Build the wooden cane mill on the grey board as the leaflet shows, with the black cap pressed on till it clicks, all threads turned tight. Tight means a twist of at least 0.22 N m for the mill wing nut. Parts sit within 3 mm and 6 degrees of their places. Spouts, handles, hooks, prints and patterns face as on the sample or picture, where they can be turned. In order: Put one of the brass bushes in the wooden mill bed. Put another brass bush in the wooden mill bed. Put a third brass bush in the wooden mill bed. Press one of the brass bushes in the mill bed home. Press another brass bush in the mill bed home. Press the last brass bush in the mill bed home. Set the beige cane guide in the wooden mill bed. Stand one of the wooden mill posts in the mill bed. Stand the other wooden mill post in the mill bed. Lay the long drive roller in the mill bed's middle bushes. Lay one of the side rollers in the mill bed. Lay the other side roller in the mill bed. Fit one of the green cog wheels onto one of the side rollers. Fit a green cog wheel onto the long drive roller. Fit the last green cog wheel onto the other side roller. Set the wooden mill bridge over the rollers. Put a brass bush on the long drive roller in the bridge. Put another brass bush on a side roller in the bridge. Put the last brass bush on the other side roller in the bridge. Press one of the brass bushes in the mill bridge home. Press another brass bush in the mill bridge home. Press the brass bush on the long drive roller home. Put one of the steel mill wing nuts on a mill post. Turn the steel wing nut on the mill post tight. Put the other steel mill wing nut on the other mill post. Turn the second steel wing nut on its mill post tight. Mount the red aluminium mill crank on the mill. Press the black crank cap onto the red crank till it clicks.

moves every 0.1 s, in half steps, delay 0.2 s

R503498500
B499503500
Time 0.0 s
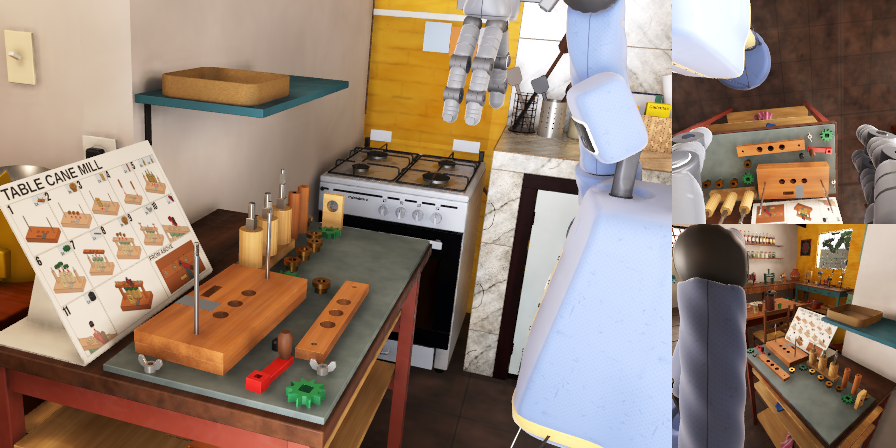C519 R549537492500600500454501411152t500408677i515590678m485590678e617489590

B498510499
B496520498
B494530496
B493539495
B491546495
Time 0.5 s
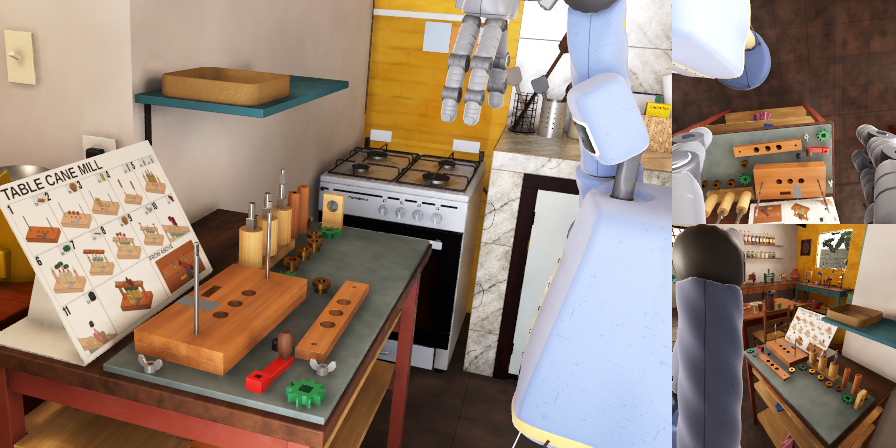C519 R548536487500600500453500411152t500408677i515590678m485590678e616489585

B489553494
B489558494
B488564493
B487565493
B487566493
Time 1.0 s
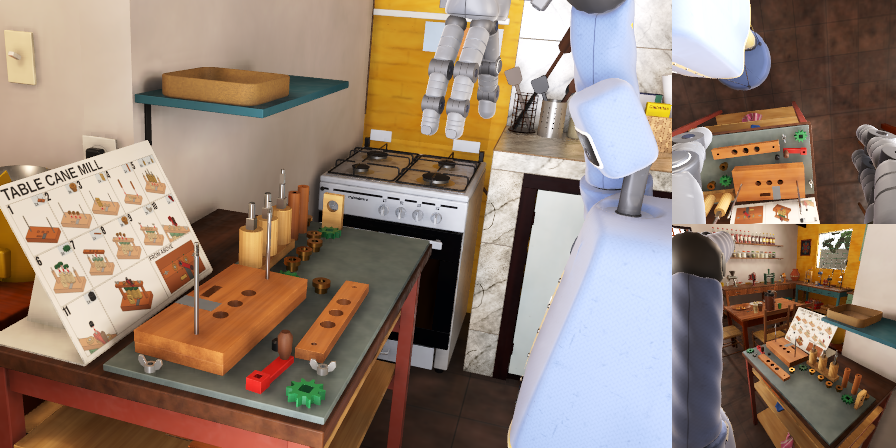C519 R538536461500600500452500413152t500408677i515590678m485590678e609489560

B488564493
B488563493
B489559494
B490553494
B491546495
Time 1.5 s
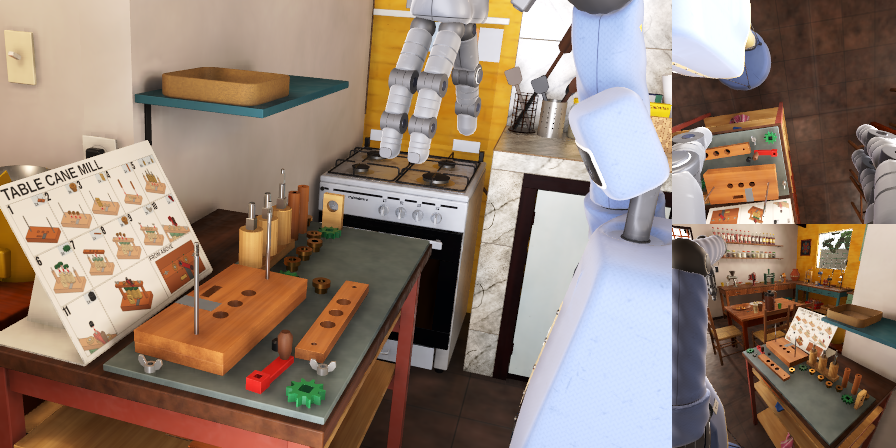C519 R524537429501600500449501414152t500408677i515590678m485590678e598489527

B492538496
B494529497
B496520498
B498509499
hold
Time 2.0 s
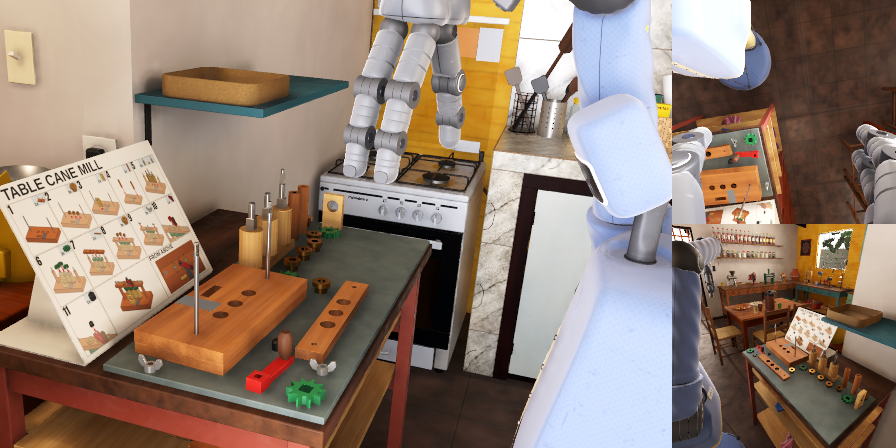C519 R516537410501600501448501415152t500408677i515590678m485590678e591489505

hold
hold
hold
hold
R503498500e504492498
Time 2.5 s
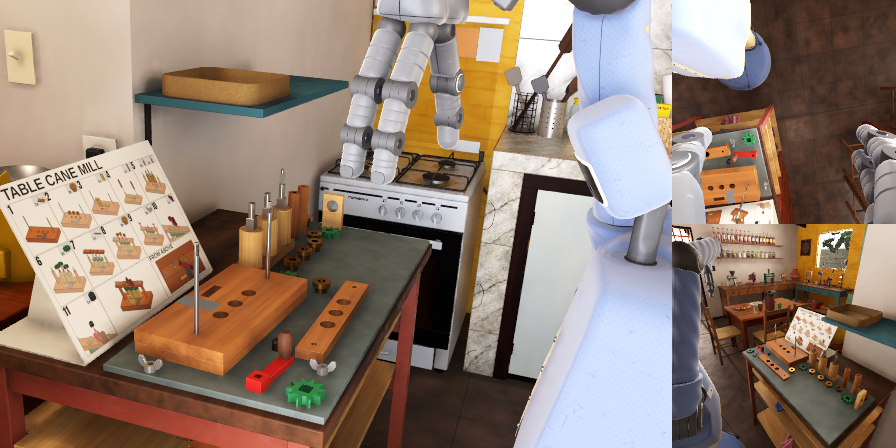C519 R516537410501600500448501415152t500408677i515590678m485590678e590489503

Re501488496
hold
R503498500e497494497
hold
hold
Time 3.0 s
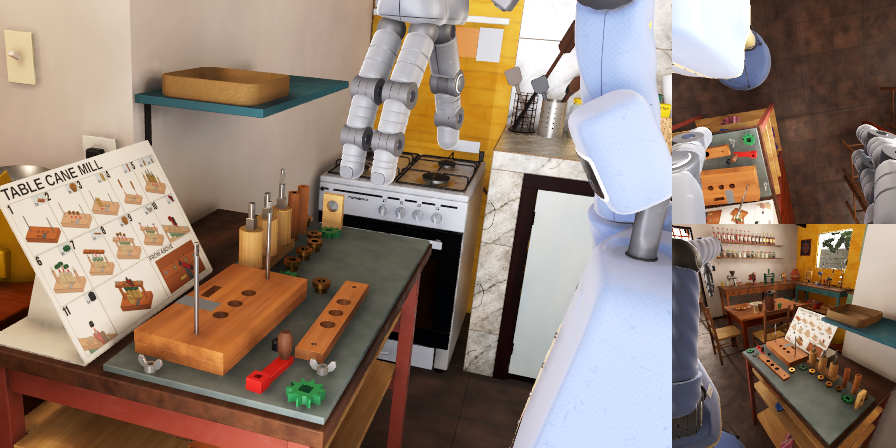C519 R516537410500600500448501415152t500408677i515590678m485590678e590488502

hold
hold
hold
R502500504500496500500
R503500513500488497500
R502502522499480494500
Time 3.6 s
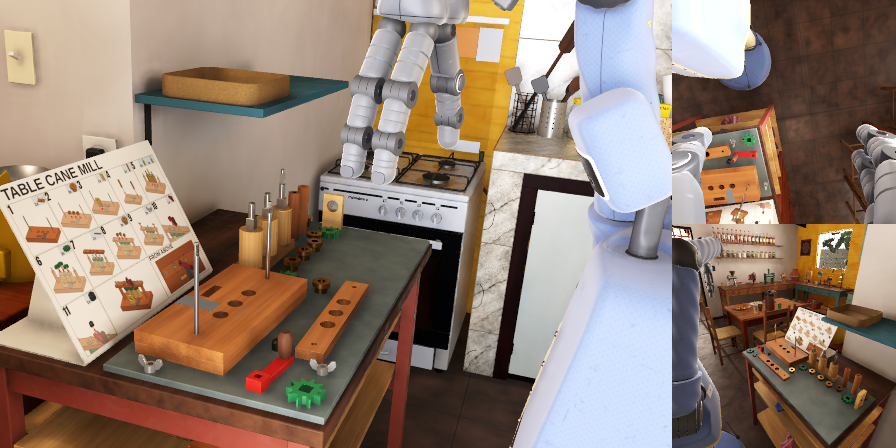C519 R516537410500600500448501415152t500408677i515590678m485590678e590487502

R500504531501476493500e453512539
R500504531502476494500e448514543
R500502526501478496500e454514538
R501502518500482497500e467512528
R501500508
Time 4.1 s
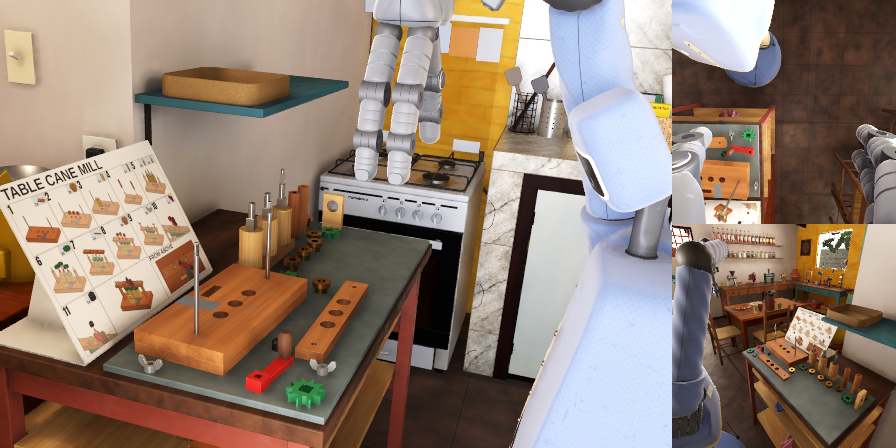C519 R515538417505600501466503406152t500408677i515590678m485590678e582489509

R502498501
hold
hold
hold
hold
R504498498500498500500
